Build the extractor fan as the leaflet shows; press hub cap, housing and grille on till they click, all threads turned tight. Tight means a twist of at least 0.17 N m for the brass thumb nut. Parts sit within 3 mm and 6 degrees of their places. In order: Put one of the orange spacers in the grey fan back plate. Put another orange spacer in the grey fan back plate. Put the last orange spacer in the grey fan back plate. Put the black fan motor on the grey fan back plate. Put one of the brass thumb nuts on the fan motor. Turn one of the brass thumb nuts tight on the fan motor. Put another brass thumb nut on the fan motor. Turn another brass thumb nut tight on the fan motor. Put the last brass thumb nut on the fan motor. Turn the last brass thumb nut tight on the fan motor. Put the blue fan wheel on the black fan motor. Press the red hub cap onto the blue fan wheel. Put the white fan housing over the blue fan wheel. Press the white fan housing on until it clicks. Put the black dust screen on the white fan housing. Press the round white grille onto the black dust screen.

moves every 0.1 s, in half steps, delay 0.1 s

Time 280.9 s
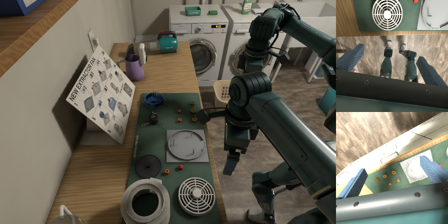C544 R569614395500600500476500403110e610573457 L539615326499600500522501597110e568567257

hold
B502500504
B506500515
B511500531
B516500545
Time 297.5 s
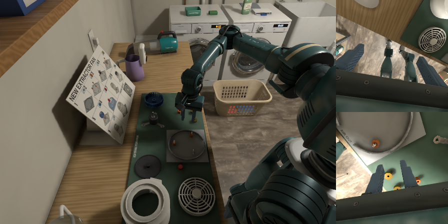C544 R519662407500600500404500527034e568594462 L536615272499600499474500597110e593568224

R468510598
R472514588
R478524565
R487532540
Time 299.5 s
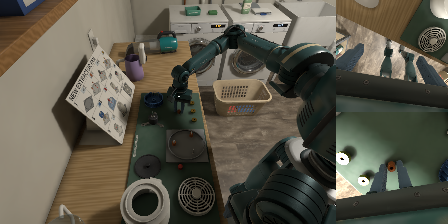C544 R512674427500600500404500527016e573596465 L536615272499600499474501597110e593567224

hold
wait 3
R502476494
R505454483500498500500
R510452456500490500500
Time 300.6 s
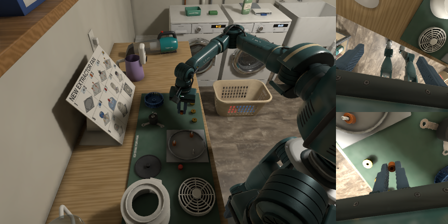C544 R515663410500600500401500513015e567594461 L536615272499600499474501597110e593567224

R521484407499478497500e448500464
R519482406498476499500e446498459
R519484406500476500500e442494453
R519484406500476500500
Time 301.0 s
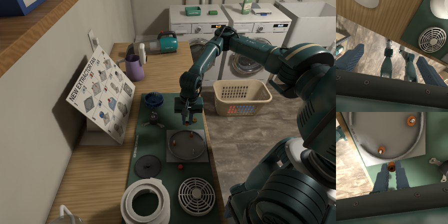C544 R520659389500600500400500495015e555593452 L536615272499600499474501597110e593567224

R520486408500476500500
R517496420498480499500
R513510436498482499500
R508526458
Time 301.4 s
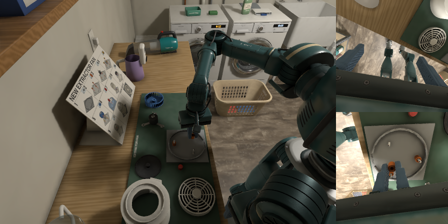C544 R524657370500600500402500479015e544593441 L536615272499600499474501597110e593567224

R503536477500496500500
R501526492
hold
hold
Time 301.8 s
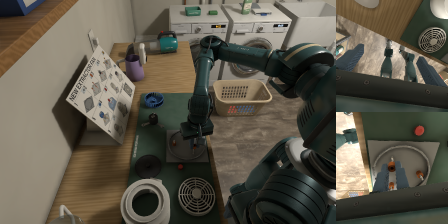C544 R524663366500600500403500475015e542596438 L536615272499600499474501597110e593567224

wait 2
R500500500
R500504500
R498508499
R498510499
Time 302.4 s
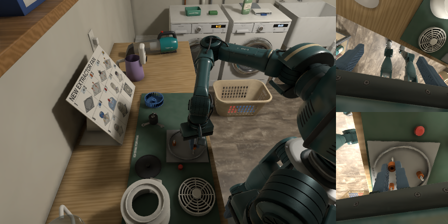C544 R524664366500600500403500475015e542596438 L536615272499600499474501597110e593567224

R500512500
R500512500
R500510500
R500510500
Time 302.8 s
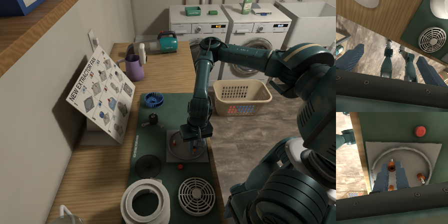C544 R524666366500600500403500475015e542597437 L536615272499600499474501597110e593567224

R501512498
R500512500
R500510500
R502510501
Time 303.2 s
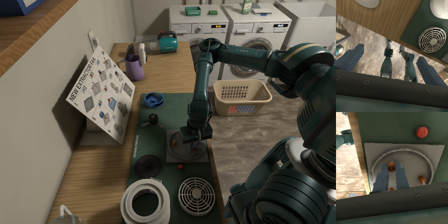C544 R524669366500600500403500475015e542598437 L536615272499600499474501597110e593567224

R502510501
R500510500e498494499
R500510500e498494499
R500510500e500504500
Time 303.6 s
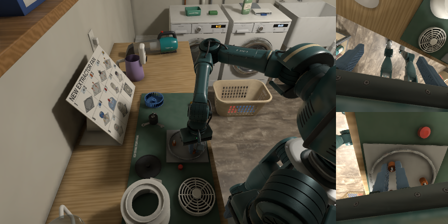C544 R524671366500600500403500475015e542598437 L536615272499600499474501597110e593568224

R500510500
hold
hold
hold
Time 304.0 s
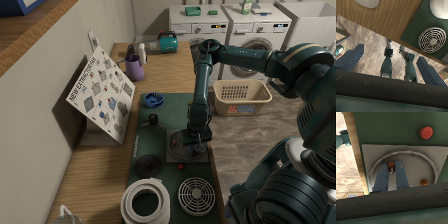C544 R524672366500600500403500475015e542599437 L536615272499600499474501597110e593568224

R500500500500500500510
R500500500500500500506
hold
hold
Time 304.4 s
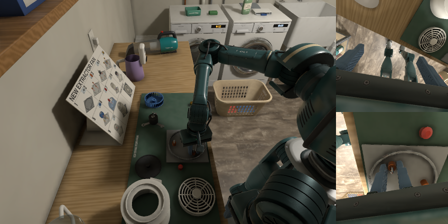C544 R524672366500600500403500475021e542599437 L536615272499600499474501597110e593568224

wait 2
R500484500
R497464501500500500540
R491450511500500500540
R478444525500500500537
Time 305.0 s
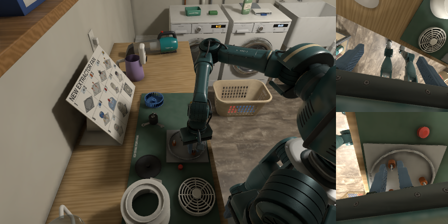C544 R524667366500600500403500475032e543596438 L536615272499600499474500597110e593568224

R456454546
R439470565
R429478574
R427482577
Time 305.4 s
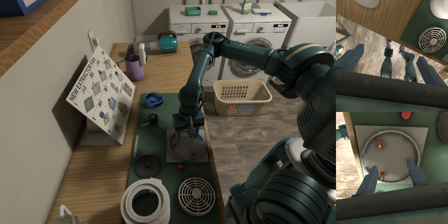C544 R513658378500600500403500475064e548593445 L536615272499600499474500597110e593568224

R428486575e515492520
R428486575e512492512
R427486577e505492504
R428486575
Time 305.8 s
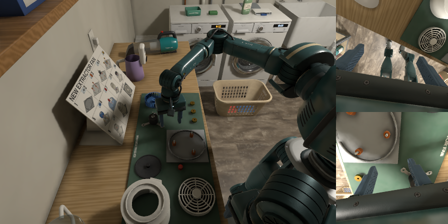C544 R497655395501600500403501475064e550592448 L536615272499600499474500597110e593568224

R430488570
R438496562
R456512546
R473524527
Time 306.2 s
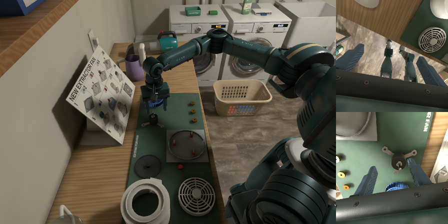C544 R483653410501600500403501475064e548592446 L536615272499600499474501597110e593567224

R489520510
R497506503
R500500500
hold
